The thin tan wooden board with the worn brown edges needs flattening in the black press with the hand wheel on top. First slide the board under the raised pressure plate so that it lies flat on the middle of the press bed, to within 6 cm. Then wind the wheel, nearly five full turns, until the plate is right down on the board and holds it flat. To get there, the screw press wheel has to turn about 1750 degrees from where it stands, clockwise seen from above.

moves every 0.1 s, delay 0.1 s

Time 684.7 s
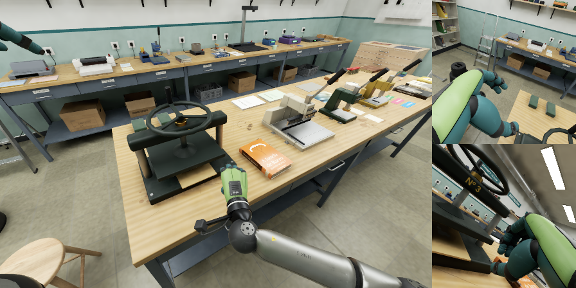C539 R512609349495563578498422563012t515512625i520538612m505540609r490538606l479542597e597607263 L415512334517568572594510468065t515493624i524414625m506413625r490460566l478461559e368514243

R546475491491508500500e529480492
R545476491492508499500e528478492
R544476491492507499500e527477491
R543476492492507500500e525477490
R536480493493506500500
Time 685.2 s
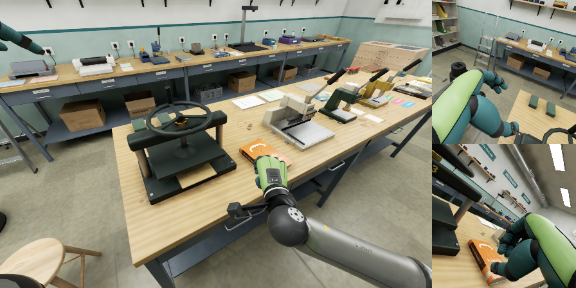C539 R537596343505574567506433574011t515513625i520538612m505540609r490538606l479542597e612595258 L416512334517568572594510468065t515493624i524414625m506413625r490460566l478461559e368514243

R527486495494504500500
R515492497496502500500
R506496499
hold
hold
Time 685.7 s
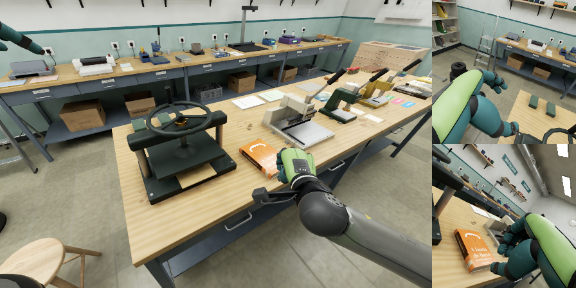C539 R547591340508579561510439578011t515513625i520538612m505540609r490538606l479542597e617591255 L416512334517568572594510468065t515493624i524414625m506413625r490460566l478461559e368514243

hold
hold
L498500502500501499500
L495501506499502497500
L492501511498503494500
L489502516498505492500
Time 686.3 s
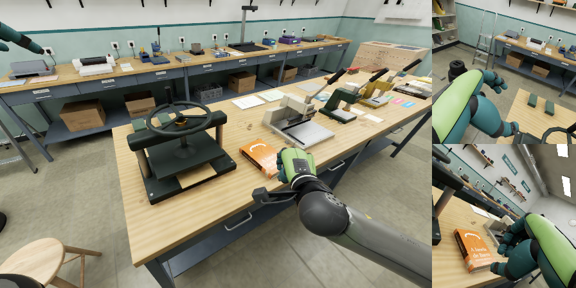C539 R547591340508579561510438578011t515513625i520538612m505540609r490538606l479542597e617591256 L414512337522568570594505465065t515493624i524414625m506413625r490460566l478461559e367517245

L487504521498507491500
L486507526498508490500e488530523
L486510531497509490500e490533528
L487513537497511489500e492536533
L491516541498513489500e495537536
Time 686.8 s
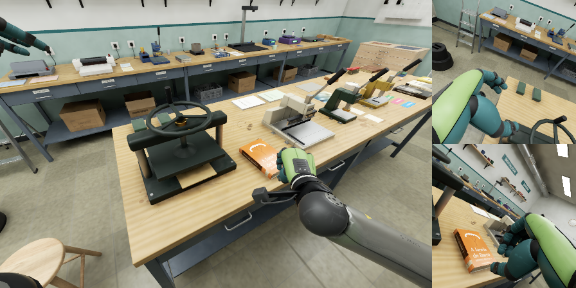C539 R547591340508579561510438578011t515513625i520538612m505540609r490538606l479542597e617591255 L408516350543566562587488452065t515493624i524414625m506413625r490460566l478461559e362529255

L497520546498514490500e500537541
L504523550498515491500e505534545
L511524552498515492500e510531547
L520525554499516494500e515527549
L529525553500516496500
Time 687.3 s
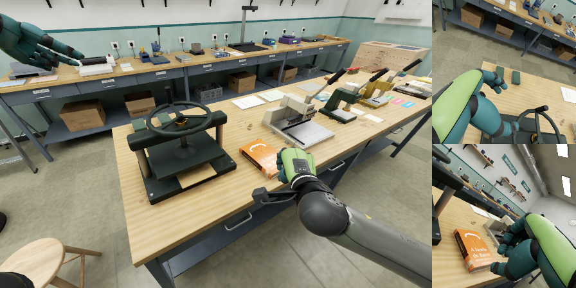C539 R547591340508579561510438578011t515513625i520538612m505540609r490538606l479542597e617591256 L413529378572557539563470429065t515493624i524414625m506413625r490460566l478461559e365551284

L537522551501516498500e524518547
L542521547502515500500e527513545
L545517543503514501500e529508541
L546514536503513502500e529503536
L545511531503512503500e528500532
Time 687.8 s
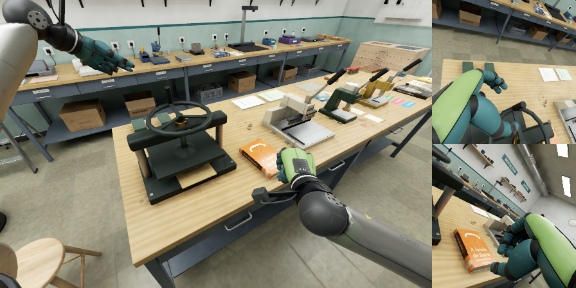C539 R547591340508579561510438578011t515513625i520538612m505540609r490538606l479542597e617591256 L437539402580557518539472412065t515493624i524414625m506413625r490460566l478461559e381557308

L541508525503510503500e526498527
L536506520503508503500e523497521
L530504514503506503500e519496516
L522502510502505503500e514497511
L513501506501503502500
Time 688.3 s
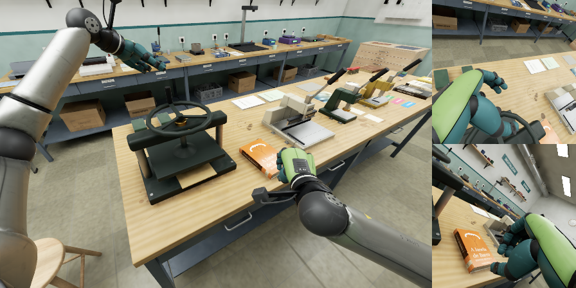C539 R547591340508579561510438578011t515513625i520538612m505540609r490538606l479542597e617591256 L454542411579561509527478406065t515493624i524414625m506413625r490460566l478461559e392556318

L506501503
hold
hold
Rt500504500i500504503m500503503r500504503l499503503 L500501500i500501500
Rt500509500i501528513m499529514r498531515l495526512 L501509500t500494500i500507500m501506500
Rt500503499i501533512m499537515r498534513l495532512 L501519500t500488500i500512500m501512500
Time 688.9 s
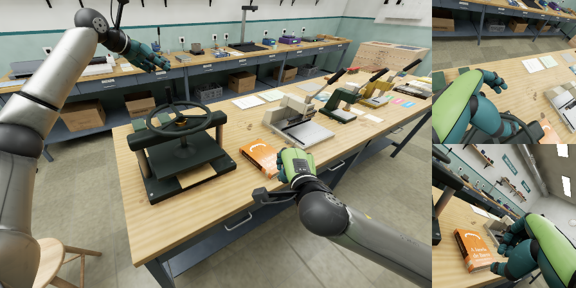C539 R547591340508579561510438578012t515514625i520540614m505542611r490541608l479544599e617591256 L457543412578562508526479406064t515493624i524414625m506413625r490460566l478461559e394556320

Rt500494500i501535509m499536510r498534509l495532508 L501525501t500488500i500512500m500512500
Rt500486500i501527503m500519504r499521503l498525501 L501527501t500489500i500512500m500512500
Rt500486500i500520501m500516501r500518501l499518499 L502529501t500490500i500512500m500512500
Rm500510500r500513501 L502529501t500491500i500512500m500512500
Rt500496500l500505499 L502527501t500490500i500512500m500513500
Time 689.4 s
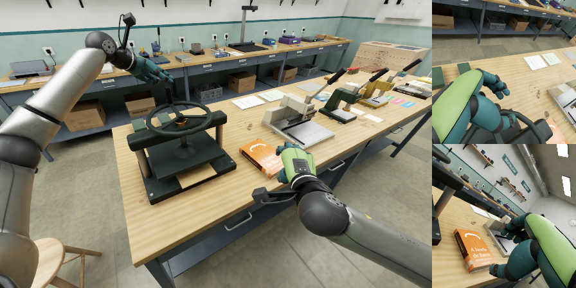C539 R547591340508579561510438578067t515505625i521588626m504586626r488586621l472589609e617591255 L458557413578562508526479406028t515476625i524433625m507432626r490460566l478461559e391563317

Rl500503499 L504523501t500489500i500505500m500506500
L506518501t500491500i500505500m500506500
L507512501t501494498i499505499m500505498r500500499
Lt500499500i500502500m500502500
L501501500t500496499i499502499m500502499
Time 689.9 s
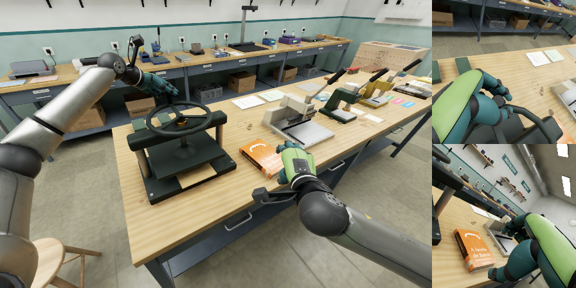C539 R547591340508579561510438578073t515502625i521590626m504591625r488591622l472593608e617591255 L461567413578561508526479406004t516463624i524444625m507444625r490460566l478461559e391566316

L500500500t501489497i499504498m499505498r500500498l501500498
Lt499500500i501500500m499500500r500500501l501500500
Lt499503501i501498501m500498501r500500501l500500501
Lt499505502
L502500501
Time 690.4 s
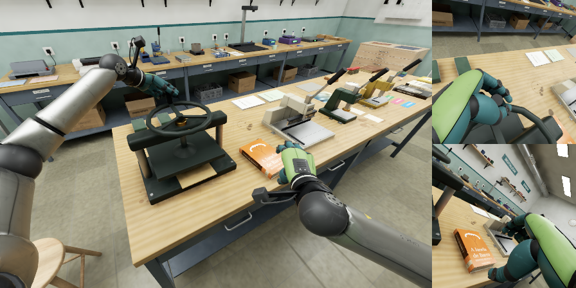C539 R547591340508579561510438578073t515503625i521590626m504591625r488591622l472593608e617591256 L461567413578562508526479406002t515462624i524444625m506444625r490460566l479461559e391566316

L514501505e507498506
L529502509
L546501507
L558501499
L563500485
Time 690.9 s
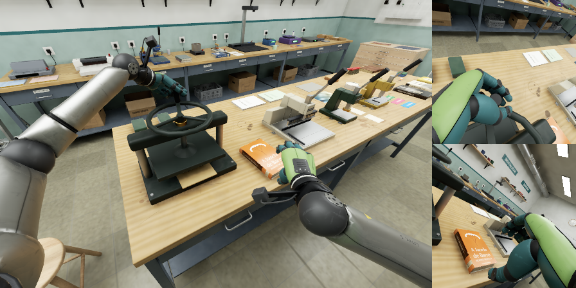C539 R547591340508579561510439578073t515503625i521590626m504591625r488591622l472593608e617591255 L474568416578562508526479406004t515463625i524444625m506444625r490459566l478461560e400566323

L564500470
L554500454r500501501e504502502
L540500442e493501496
L521500434e483501489
L501500430i499503499e471500481
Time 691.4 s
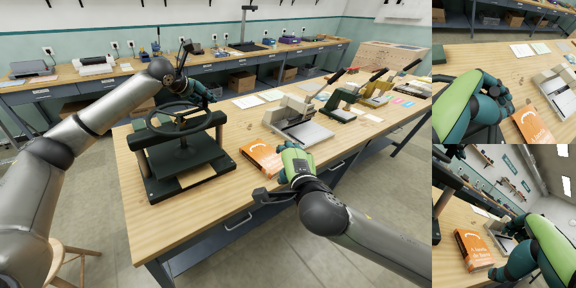C539 R547591340508579561510439578073t515503625i521590626m504591625r488591622l472593608e616591255 L500568394578562508526479406007t515463625i525441626m507441626r490460567l478461560e400567323

L480500433m500503499e460496472
R500500500 L464500440i499503499m499504498e451491461
L449500453i499502500m499505498r500499499e445484449
L438500467i500500501m499506497
L432500486500501500500i500499500
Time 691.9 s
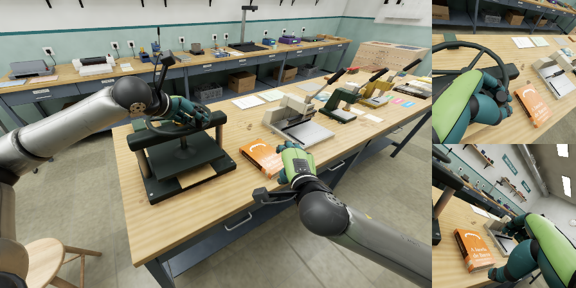C539 R547591341508579561510438578073t515503625i521590626m504591625r488591622l472593608e617591255 L487568365579561509526480406005t515463625i523445625m507441626r490460567l478461560e381563307

L431499503t501499499m499506497
L433499523t501496499
L441499540t502490498
L454500557t504485497i500499500m500502499
R500501502 L469501569500499500500t507477496i500501499r500500499l501500499
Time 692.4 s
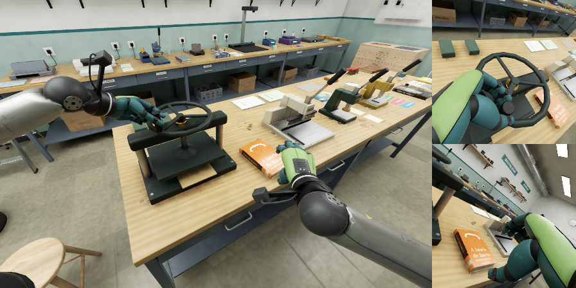C538 R548591341508579561510438578073t515503625i521590626m504591625r488591622l472593608e617591256 L451567373579561508525480405020t507480626i523444625m506447624r490459566l478461560e365553284

L491502572t506479496i499504499m500501500r500500497l501500497
L508500567t503481494i499506498m500504498e537524558
L527501561t503484494i499506498r500500497l501500497e544517557
L543501555t502489496r500500497l501500497e550511554
L557501540t501493498i500502500m500501500r500500497
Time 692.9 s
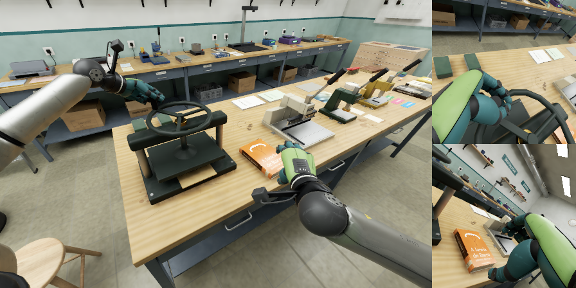C539 R547591341508579561510438578073t515503625i521590626m504591625r488591622l472593608e617591256 L454568408579561508525479405000t515457622i523448623m506449623r490459562l479461556e386564312

L567500524t501495499i500501500l500500498
L571500503t500499500i500500501m500500501r500499497l500500498
L571499485t500506502i501496501m500495502r500501506l500500503
L563499468500500500500r500501508
L554499453e505500503
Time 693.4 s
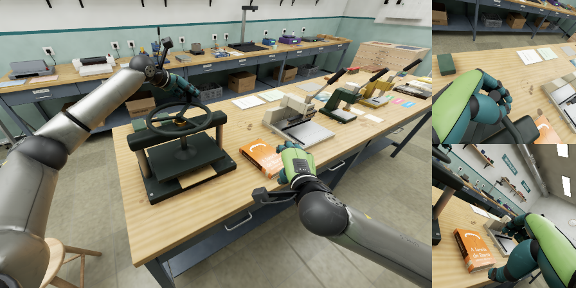C539 R547591340508579561510438578073t515503625i521590626m504591625r488591622l472593608e617591255 L488568411579561508525480405000t515459623i524445625m506446625r490459562l479461555e403566325

L537500441r499500506l500500502e492499495
L521500433l500500502e483500489
L499500430i499503500m500503499r500500501e471499481
L479500432r500500498l500500501e460495471
R500500500 L462500440i499503499m500505498
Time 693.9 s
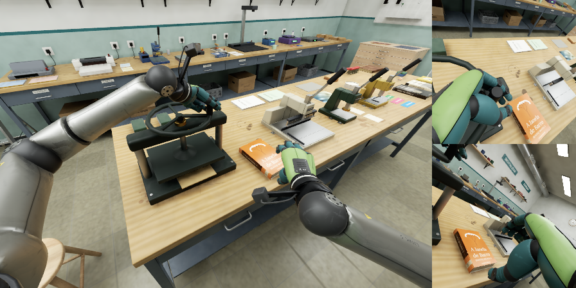C539 R547591341508579561510439578073t515503625i521590626m504591625r488591622l472593608e616591255 L499568379579561508525480405006t515462624i524442626m507440627r490460569l479461559e392565317

L448500452r500500498
L438500469m500506498
L431500484i500499500m499506497r500500499
L429500504t500499500
R499500500 L433500523t500494499
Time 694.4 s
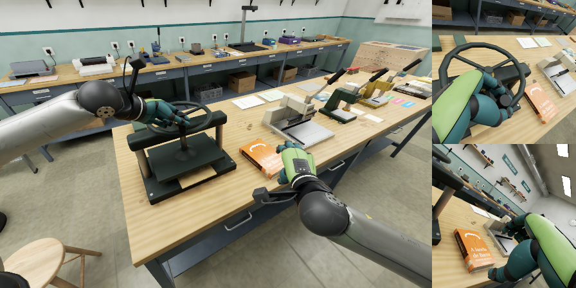C538 R548591341508579561510438578073t515503625i521590626m504591625r488591622l472593608e617591255 L473568362579561508525480405010t515468625i523445625m507441627r490460567l478461559e369557293

L441500542t501488498m499506497
L452500557t504479497m500501500
L473502568500499500500t510469496m500497501
L493503572t510473495e528523552
R500500500 L511501567t506483495m500497501e537521558
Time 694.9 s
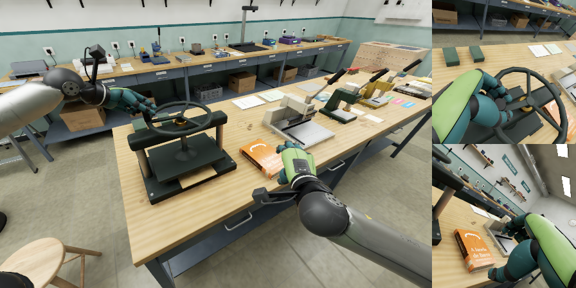C539 R548591340508579561511438578073t515503625i521590626m504591625r488591622l472593608e617591255 L447568384579561507525479405005t513466625i523444625m506446624r490460566l478461559e368556289

L527500561e544516557
L543501551t502493498
L556501539t501496499
L564500521t500498499
L570500504t499500500
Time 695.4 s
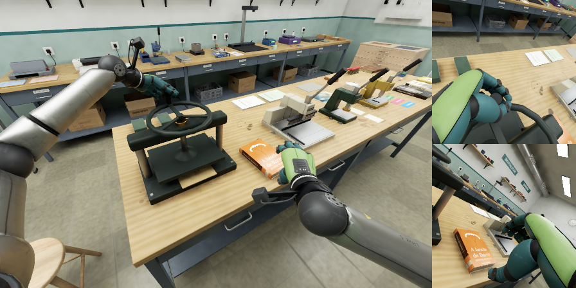C539 R548591341508579561510438578073t515503625i521590626m504591625r488591622l472593608e617591256 L467568415579561508525479405000t518455622i524443625m506444625r490460566l478461559e396564320

L569500484t499502500e525500516
L564500467500500500500t498506501e515499509
L550499452t498507502
L538500440
L518501434i500501500
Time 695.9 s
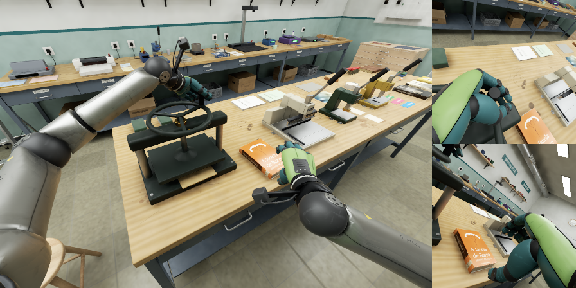C539 R547591340508579561510439578073t515503625i521590626m504591625r488591622l472593608e617591255 L498568400578561509526480405003t516460624i524442625m506442626r490460566l478461559e402565324

L499500429
L482500438t500501500i500502500m500504499e464494474
L473500448499500500500
L471501463i500502500m500505498
L475501477m500505498
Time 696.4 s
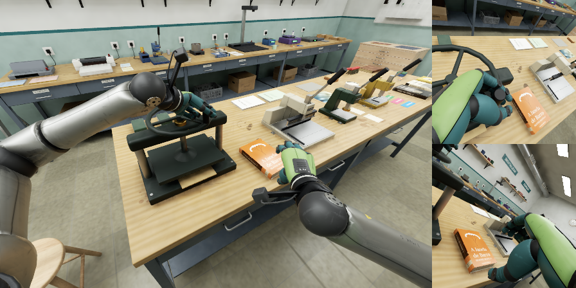C539 R547591341508579561510438578073t515503625i521590626m504591625r488591622l472593608e616591255 L494568370579561509526480406005t515463624i524444625m507442626r490460566l478461559e385563312

L485501489i499500500
Li500499500m499504498
L497500498m499504498
hold
L495500497
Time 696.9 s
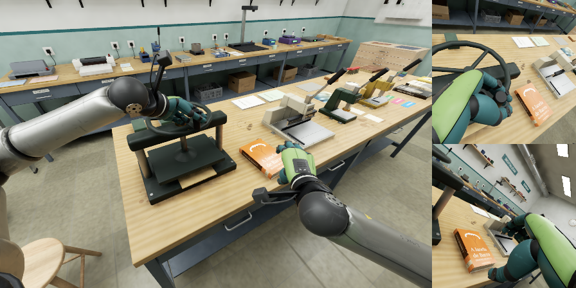C539 R547591340508579561510439578073t515503625i521590626m504591625r488591622l472593608e616591255 L489568366579561508525480405004t515463624i524444625m507443626r490460566l478461559e382562309

L485500493m499504497
L472500488
L456499487m499504497
L443500491
L435500505
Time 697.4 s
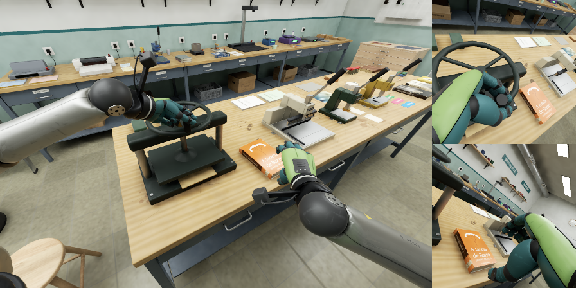C539 R547591341508579561510438578073t515503625i521590626m504591625r488591622l472593608e616591255 L476568362579561508525479405007t514466625i524444625m506443625r490460566l478461559e369556292

L434500522t501495499
L441500540t502489498
L453500555t505480497m500501500
L472501567500499500500t508475497m501498502
L491502568t506482496m501497502e526519549
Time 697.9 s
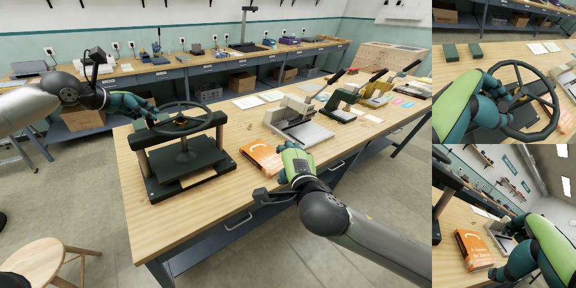C539 R548591340508579561511438578073t515503625i521590626m504591625r488591622l472593608e617591255 L447567381579561508525479406007t513467625i524444625m506447623r490460566l478461559e368555289

L509501566t504487497e535517556
L525500562t503492498
L542501552
L555501539t501496499
L563501521500500500500t500498499
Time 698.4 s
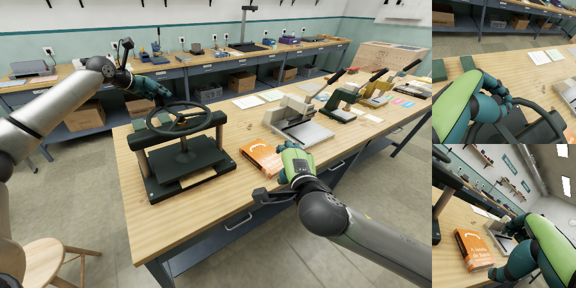C539 R547591341508579561510438578073t515503625i521590626m504591625r488591622l472593608e617591256 L460567412579561508526479406000t517457623i524444625m507444625r490460566l478461559e391562317

L568500504t499499499
L568500485t499501500e524499516
L564499468t498505501e514498509
L551500451t498506502e502500501
R500500500 L537500440t499506501
